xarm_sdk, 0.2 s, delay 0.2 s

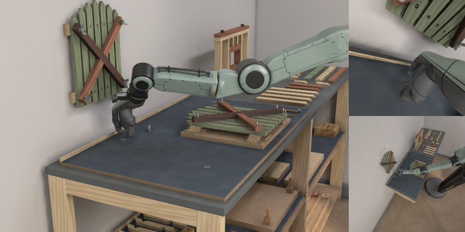R 825 295 26, 0 -1 -100, 84 -54 0, 13, tips 22 34 128, 23 79 130, 8 52 90, -13 49 80. Base. Camera -33 1626 580, 43 -86 -29, -90 -44 -2
arm.set_servo_cartesian([824.9, 295.2, 26.1, 179.9, 0.3, 57.4])
arm.set_gripper_position(95)
arm.move_thumb(22.1, 33.7, 128.4)
arm.move_index(23.1, 79.0, 130.5)
arm.move_middle(8.1, 52.3, 89.5)
arm.move_ring(-13.2, 48.6, 79.7)
base.move(0.0, 0.0, 0.0)

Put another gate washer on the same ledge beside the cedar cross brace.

arm.set_servo_cartesian([826.0, 296.9, 8.8, 179.9, 0.2, 57.4])
arm.set_gripper_position(96)
arm.move_thumb(22.3, 34.0, 128.5)
arm.move_index(23.2, 78.4, 129.9)
arm.move_middle(8.1, 52.9, 89.1)
arm.move_ring(-13.2, 47.9, 79.5)
base.move(-0.1, 0.0, 0.0)
